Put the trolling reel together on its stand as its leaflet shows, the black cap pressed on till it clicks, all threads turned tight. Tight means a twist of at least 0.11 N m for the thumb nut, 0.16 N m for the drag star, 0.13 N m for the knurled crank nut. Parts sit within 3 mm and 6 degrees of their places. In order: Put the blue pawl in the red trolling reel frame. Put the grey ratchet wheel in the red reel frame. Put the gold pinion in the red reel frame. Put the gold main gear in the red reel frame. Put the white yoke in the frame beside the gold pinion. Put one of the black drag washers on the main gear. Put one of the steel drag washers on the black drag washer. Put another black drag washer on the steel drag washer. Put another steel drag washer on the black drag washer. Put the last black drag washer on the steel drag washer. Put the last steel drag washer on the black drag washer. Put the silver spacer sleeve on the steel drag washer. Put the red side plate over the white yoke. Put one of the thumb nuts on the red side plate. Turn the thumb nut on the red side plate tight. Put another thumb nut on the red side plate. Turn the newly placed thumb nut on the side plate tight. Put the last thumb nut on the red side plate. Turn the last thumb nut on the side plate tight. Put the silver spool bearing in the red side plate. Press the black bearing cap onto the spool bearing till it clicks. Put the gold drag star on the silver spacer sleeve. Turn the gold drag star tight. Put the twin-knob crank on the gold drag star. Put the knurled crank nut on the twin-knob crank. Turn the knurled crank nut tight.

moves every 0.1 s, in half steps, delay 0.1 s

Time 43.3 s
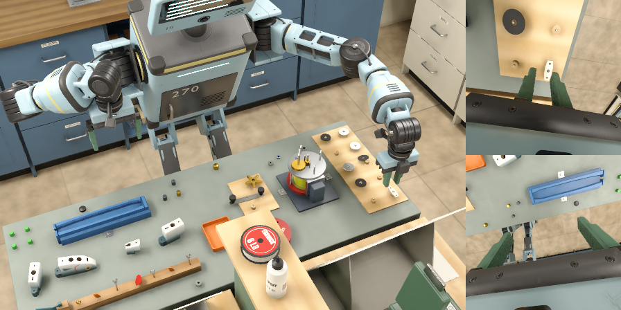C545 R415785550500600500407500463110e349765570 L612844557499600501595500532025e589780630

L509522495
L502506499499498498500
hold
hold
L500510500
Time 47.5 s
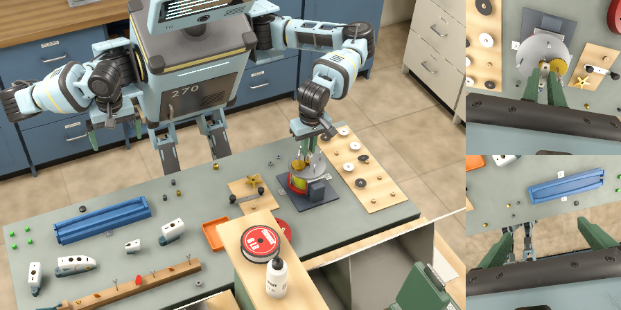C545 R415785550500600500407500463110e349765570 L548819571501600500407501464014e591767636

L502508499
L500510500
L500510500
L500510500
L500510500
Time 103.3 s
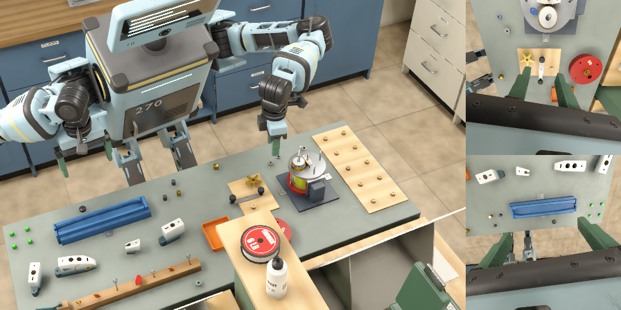C545 R398785528500600500413500451110e330765539 L522805563502600501514501401041e557757633

L539496563500512500500
L551516580500514500500
L557526585500514500500
L558530587501514502500e529530598
L556530586501516502500e520530597
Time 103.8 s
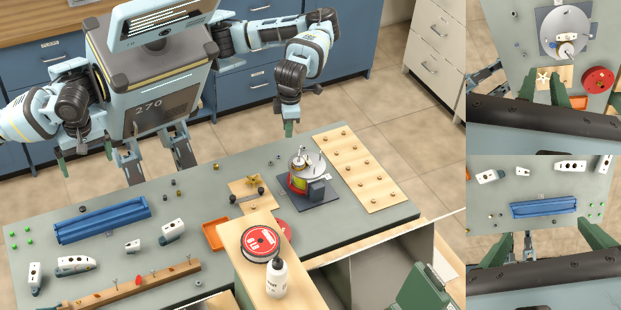C545 R398785528500600500413500451110e330765539 L537809584502600500502500400023e566763656

L554532585500516500500e515536599
L551546580502514499500
L544560570502514499500
L532578549501514502500
L520592530500514500500
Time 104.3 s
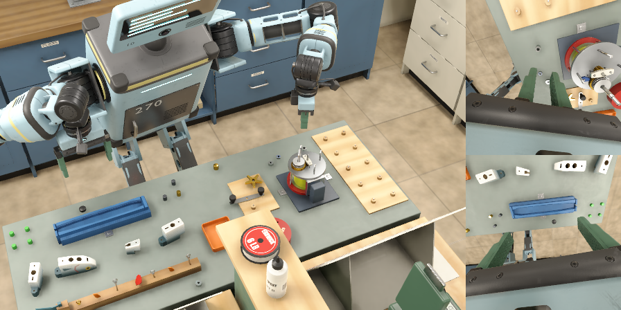C545 R398785528500600500413500451110e330765539 L550823603501600500487501401023e568775679

L510596515502514499500
L504590505500512500500
L500570500500510500500e502512496
L500548500500506500500
L502524499499504498500
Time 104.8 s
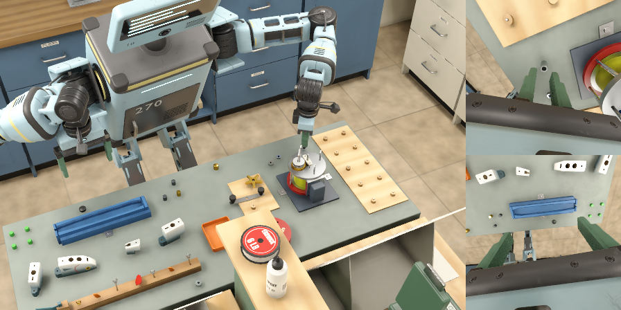C545 R398785528500600500413500451110e330765539 L551845605501600501477501403023e569781680

L500508500
hold
hold
L499508498
L499518498
L500522500498498501500
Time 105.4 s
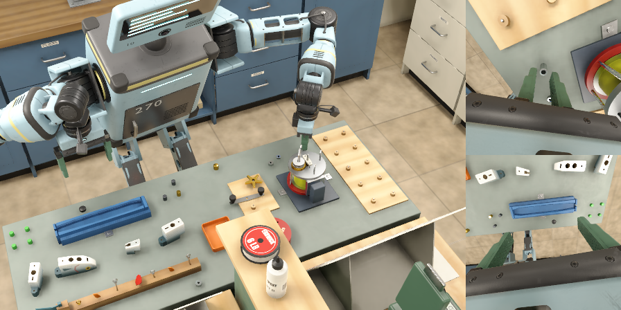C545 R398785528500600500413500451110e330765539 L551847605502600500476501403023e569782680

L500522500
L500520500
L500518500
hold
L500504500
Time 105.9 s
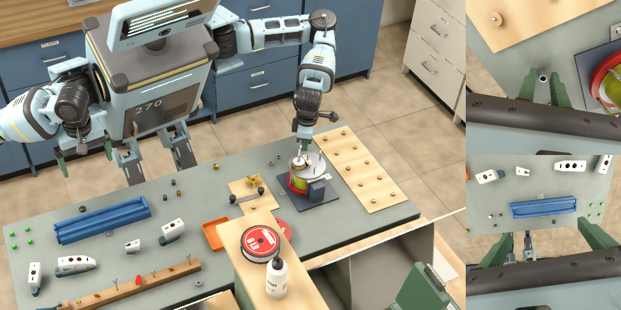C545 R398785528500600500413500451110e330765539 L551852605501600500477500403023e569783680

L500500500500500500477
hold
L500500500
hold
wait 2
L500474500500504500500
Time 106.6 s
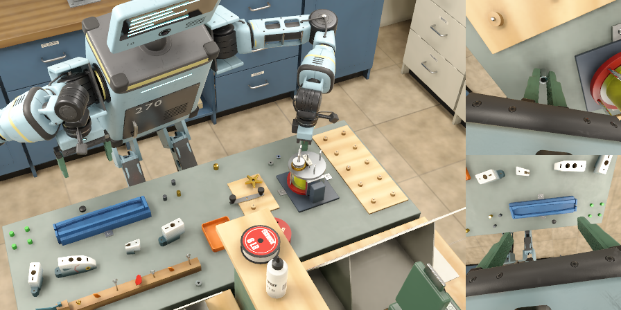C545 R398785528500600500413500451110e330765539 L551853605501600500477500403013e569783680

L499444498500506500500
L498418491500510500500
L496404483500514500500e501468486
L493400469501516502500e500462469
L490404456503516500500e502460452
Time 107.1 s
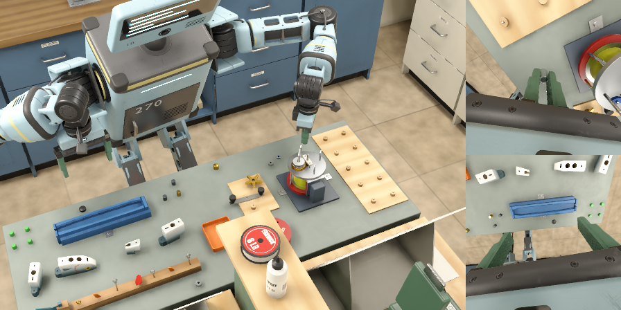C545 R398785528500600500413500451110e330765539 L551833602501600499468500405013e569776677

L485416445502516499500e499458436
L484422430500516500500
L484436420500516500500
L480446413500516500500
L480458413500516500500
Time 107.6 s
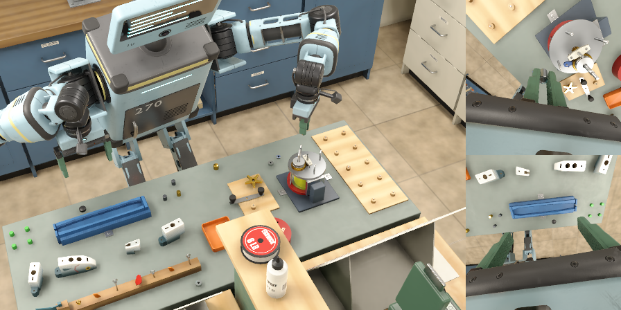C545 R398785528500600500413500451110e331765539 L546812584501600501453501412013e566766656

L484468420500514500500
L487490441500510500500
L492508462499508498500
L497510484
L499504496
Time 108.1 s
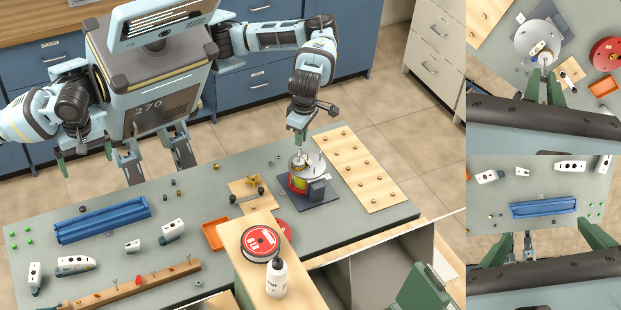C545 R398785528500600500413500451110e331765539 L541808568501600501444502417013e562763642

hold
hold
L500502500
L501504502e500496503
L501506502e500496503
L500508500
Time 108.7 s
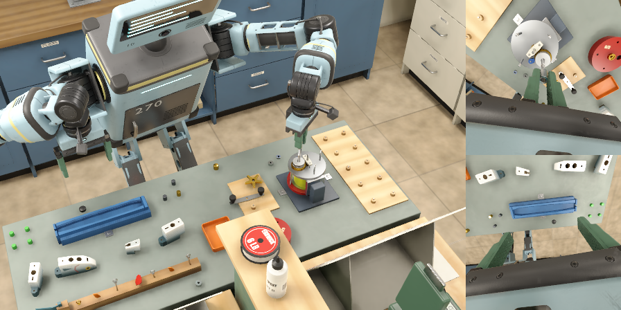C545 R398785528500600500413500451110e330765539 L541808568501600501444501417013e562763642

L498512501
L500514500
L500522500
L500528500
L500530500
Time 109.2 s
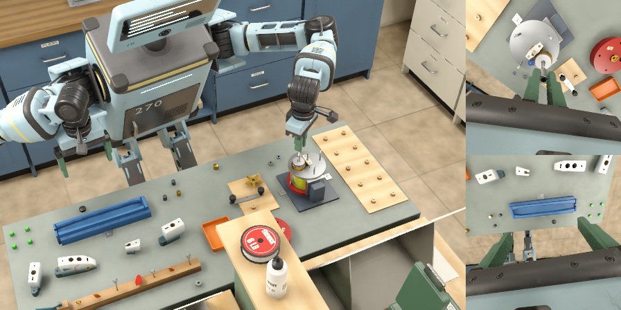C545 R398785528500600500413500451110e330765539 L541813568501600501444501417013e563765642

L500530500
L500530500
L500528500
L500522500
L500514500
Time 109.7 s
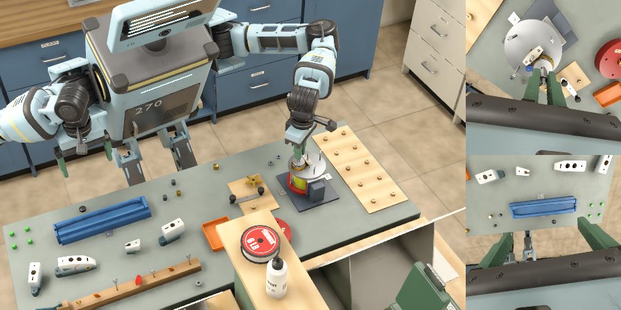C545 R398785528500600500413500451110e330765539 L541820568501600501444501417013e564768642

L500506500
hold
hold
L500500500500500500510
L500500500500500500506
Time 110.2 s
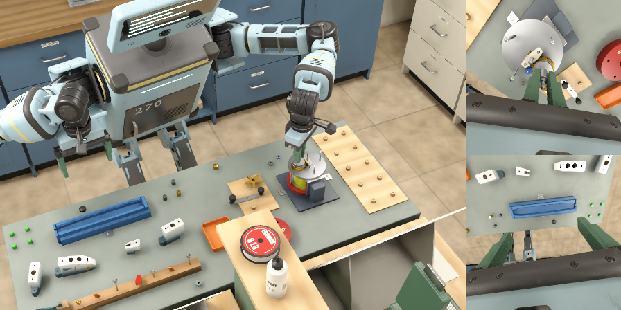C545 R398785528500600500413500451110e331765539 L541822567501600501444501417014e564769642

hold
hold
hold
hold
hold
hold
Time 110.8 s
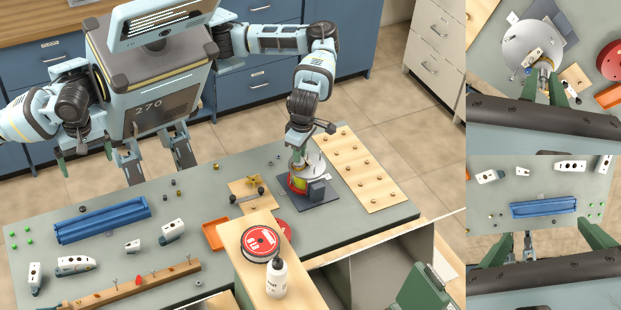C545 R398785528500600500413500451110e331765539 L541822567501600501444501417019e564769642

hold
L500472500500490500500
L499442498500478500511e493468501
L494424487500468500500
L487428472500458500500
L477478447500454500500
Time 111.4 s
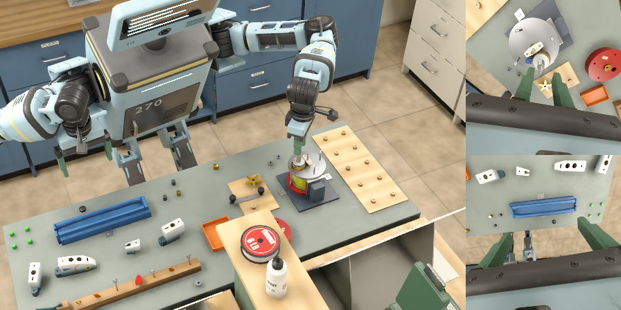C545 R398785528500600500413500451110e330765539 L540808565501600501466501406030e561762639

L468530423500454500500
L463558414500454500500
L463558414500452500500e458516421
L463558414500452500500e451520419
L463560414499454498500e445524418
